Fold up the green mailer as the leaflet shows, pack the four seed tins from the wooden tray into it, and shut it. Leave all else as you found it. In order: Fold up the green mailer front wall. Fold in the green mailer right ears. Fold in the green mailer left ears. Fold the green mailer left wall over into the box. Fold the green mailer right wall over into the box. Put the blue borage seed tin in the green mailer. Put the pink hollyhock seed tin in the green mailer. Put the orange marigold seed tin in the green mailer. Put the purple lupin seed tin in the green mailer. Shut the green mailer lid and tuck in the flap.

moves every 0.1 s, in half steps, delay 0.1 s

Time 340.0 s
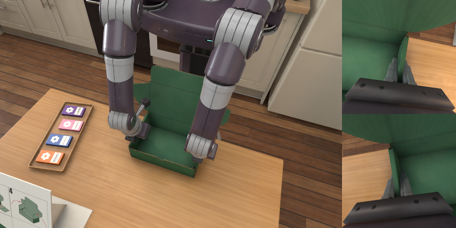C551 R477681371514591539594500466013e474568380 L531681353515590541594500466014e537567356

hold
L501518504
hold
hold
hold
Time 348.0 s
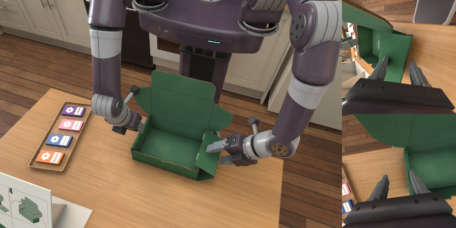C551 R471664366514593535594498467057e470553383 L538669343443577527573563474058e573559351

R498512502 L470486515514516468500
L470484513516518462500
L468488513515516458500
L466498513509510455500
R498510502 L466508515500506453500
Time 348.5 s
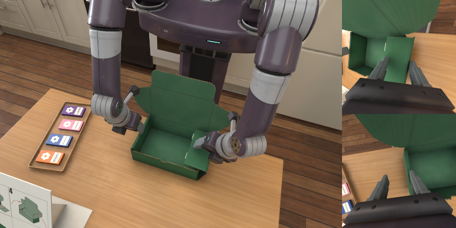C551 R471664366514593535594498467057e470554383 L530666346475587543587540470058e555554351

L475516518497504458500
L488520519496502464500
L499522516498500470500
L507526513498500474500
L515528511500502480500
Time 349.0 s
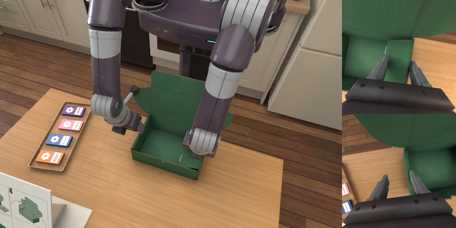C551 R471664366514593535594498467057e470554383 L527671350508591541594507467058e538557356

L520532508501500487500
L521528502500500492500
L518524498498500492500
L512516499499500494500
L506510501499500496500
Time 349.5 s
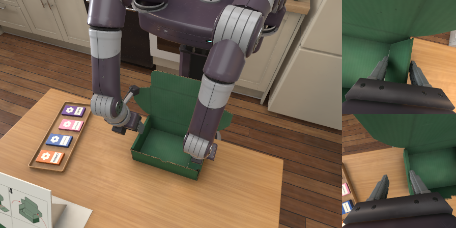C551 R471664366514593535594498467057e470554383 L531678351518589541594496467058e536565355

L502504500
hold
hold
L502502502500500500460
L506502501500500500460
L506502499501500506460
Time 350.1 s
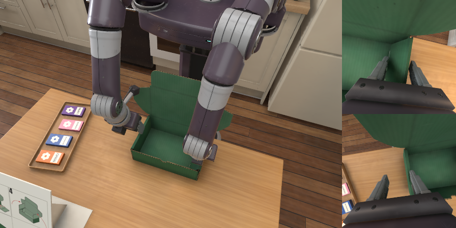C551 R471664366514593535594498467057e470554383 L532680351519589541594495467055e536567355

L502500500504500511476
L500500500505502513500
L500502500504502511500
L502502500501500504500
L502500500499500494500
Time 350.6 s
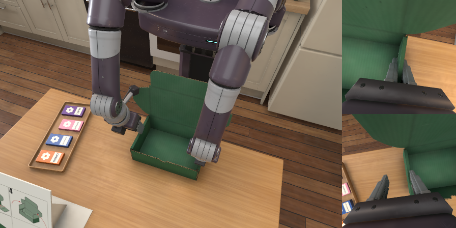C551 R470664366514593535594498467057e470554383 L532680351513589544594503466014e539567354

hold
L500500500500500500500
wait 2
L500506500500500500504
L500510502
L500514502
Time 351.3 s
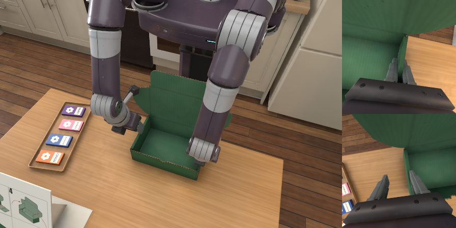C551 R470664366514593535594498467057e470554383 L533680350515589543594500467013e538567354

L500520502
L500522502500500502504
L500522502502502502500
L501520504
L501520504
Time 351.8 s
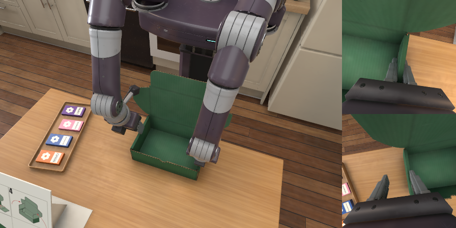C551 R470664366514593534594498467057e470554383 L533682350514590541594500467014e538568354

L501518504506500499500
hold
hold
hold
hold
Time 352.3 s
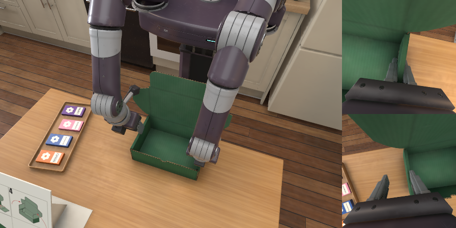C551 R470664366514593534594498467057e470554383 L532682350514591540594500467014e538568354

L501516506508500498512
hold
hold
L504512507
hold
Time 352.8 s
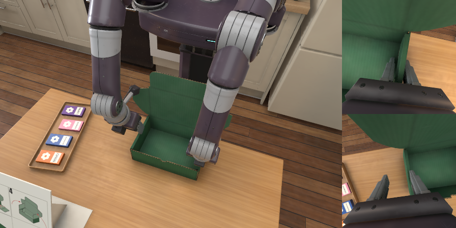C551 R470664366514593534594498467057e470554383 L532683350513591539594501467026e538568354

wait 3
L504508507
L504504507
L504500507
L503496505
L503492505
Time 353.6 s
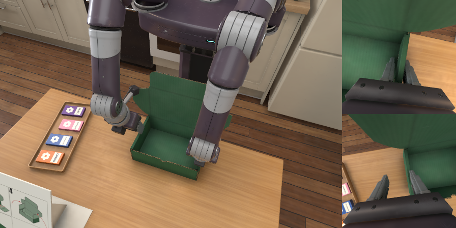C551 R470664366514593535594498467057e470554383 L532682350513591540594501467026e538568354

L501490504
L500492502
R500510502501500504500
hold
hold
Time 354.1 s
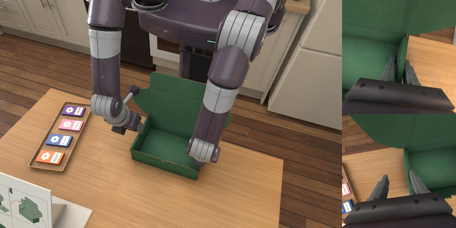C551 R470664366514593535594498467057e470554383 L532680350514589543594501467026e538567354

hold
hold
L502502500
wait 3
L500498502500500500528
L500494498498500500500
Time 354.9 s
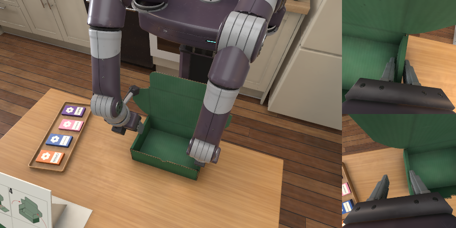C551 R470664366514593535594499467057e470554383 L533681350515589543594501467026e538567354

L494482483490500502500
L489468470485500505500
L493450477489500504500
L504436491
L515432495
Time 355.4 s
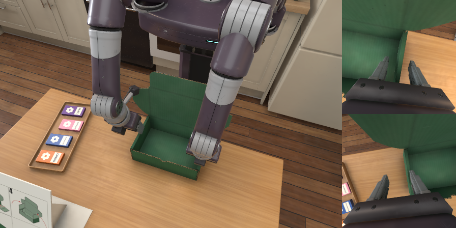C551 R470664366514593535594498467057e470554383 L531674346512593535594501467054e539559355

L523442493
L527468492
L525494493
L515512495
L504520499
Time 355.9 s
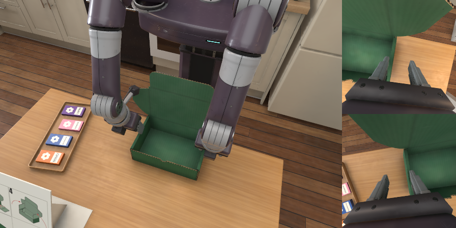C551 R470664366514593535594499467057e470554383 L537662344512593535594501467054e544549356

L500520500
L500514500
L502516500
L502514500
R502502502 L502506500
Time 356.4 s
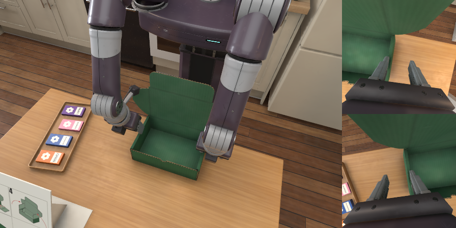C551 R470664366514593535594499467057e470554383 L537665344511593536594502466054e544552355

R502490502 L502494500
R500472502 L502476502
R493460504498494500500 L504458501496504501500
R450474505493464495500 L521448493492526522500
R402496503486432491500 L537448484489550543500
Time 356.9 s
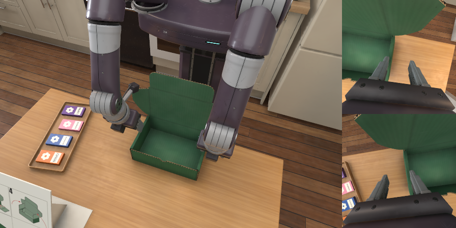C551 R470660366512593535595499469057e470549385 L538661343511593535594502465054e545547356

R380510501481416490500 L544448476487562552500
R377512498481412490500 L544448476487564552500
R378510496481412490500 L540446479487564552500
R379510498481414490500 L539444490485564552500
R379510499479414490500 L529442510481564553500
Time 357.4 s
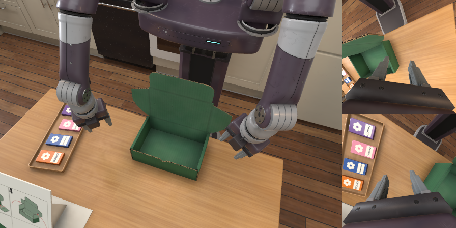C551 R440661365500597524590490541057e456549389 L548646337482595525554531422054e564532359

R381508497479414490500 L516440535476562552500
R379510498479412490500 L499438562472558549500
R385514498479416490500 L485440583469554548500
R414534498484438493500 L481444590469548546500
R449552499489462498500 L481448584472542541500
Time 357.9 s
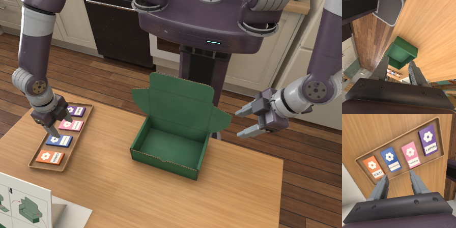C551 R408664365499600505531496595057e437554398 L551630348451585521490519402054e577521371

R477542499494482499500 L489466555483528526500
R494522499498494500500 L497486525494514511500
L500496510499506504500
hold
hold
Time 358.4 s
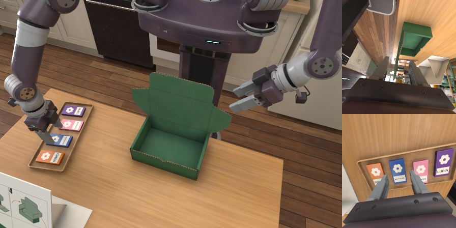C551 R400672364501600501513499599057e432564399 L548622360439577521467499406054e579516379

hold
hold
hold
hold
R503498503
hold
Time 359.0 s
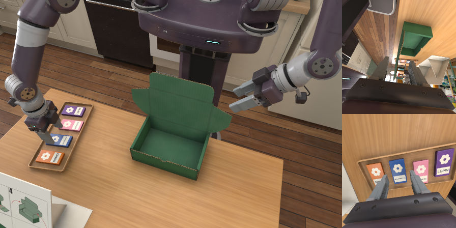C551 R401672364501600500513499599057e432564399 L548622360439576521467500406054e579516379

hold
hold
R504522499
R507544496
R508544498
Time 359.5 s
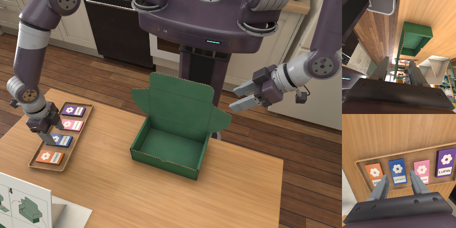C551 R401676364501600501513499599057e432565399 L548622360439576521467500406054e579516379

R504532501
R500520502
R500512502
R500504502
hold
